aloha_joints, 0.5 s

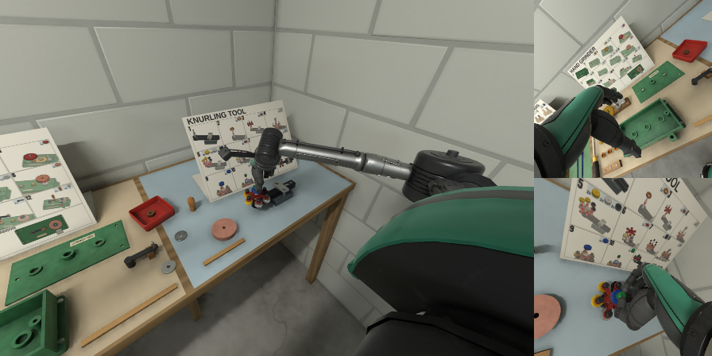R joints 54 70 -57 111 45 -77 70, 502 -349 951, -4 2 -100, 87 -50 -5, 4, tips 18 33 106, 18 59 108, 7 45 63, -10 43 56, -22 41 52. L joints 39 61 -14 130 58 -97 41, 437 264 1102, 0 0 -100, -100 0 0, 96, tips 15 12 123, 21 -106 124, 4 -106 125, -13 -107 122, -28 -104 102. Torso joints 300. Base. Head -38 34. Camera 98 -53 1369, 61 -51 -61, -61 -79 4
[0.683, 1.063, -0.238, 2.263, 1.013, -1.700, 0.710, 1.00, 0.015, 0.012, 0.123, 0.021, -0.106, 0.124, 0.004, -0.106, 0.125, -0.013, -0.107, 0.122, -0.028, -0.104, 0.102, 0.945, 1.227, -0.986, 1.936, 0.778, -1.352, 1.226, 0.04, 0.018, 0.033, 0.106, 0.018, 0.059, 0.108, 0.007, 0.045, 0.063, -0.010, 0.043, 0.056, -0.022, 0.041, 0.052, 0.300, 0.000, 0.000, 0.000, -0.657, 0.598]

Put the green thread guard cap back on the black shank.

[0.682, 1.064, -0.235, 2.263, 1.014, -1.699, 0.709, 1.00, 0.015, 0.012, 0.123, 0.021, -0.106, 0.124, 0.004, -0.106, 0.125, -0.013, -0.107, 0.122, -0.028, -0.104, 0.102, 0.953, 1.225, -0.980, 1.940, 0.788, -1.370, 1.219, 0.00, 0.020, 0.051, 0.096, 0.023, 0.040, 0.096, 0.007, 0.045, 0.063, -0.010, 0.043, 0.056, -0.021, 0.041, 0.052, 0.300, 0.000, 0.000, 0.000, -0.654, 0.597]
